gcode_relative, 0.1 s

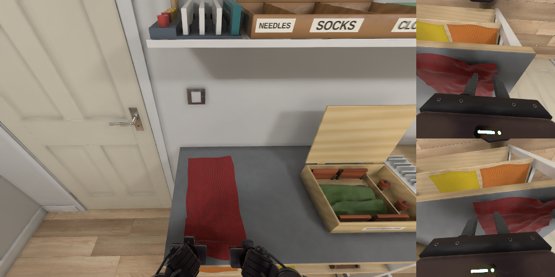R 328 -123 837, 44 0 -90, 1 100 0, 38. L 338 59 838, 44 -1 -90, 2 100 0, 35. Base. Head 0 42. Camera 137 -1 1548, 74 0 -67, 0 -100 0

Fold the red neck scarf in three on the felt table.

T1 G91 G1 X-0.2 Y0.5 Z-4.5
T2 G91 G1 X-0.3 Y-1.5 Z-4.4 A0.0 B-0.1 C0.2 S34.9
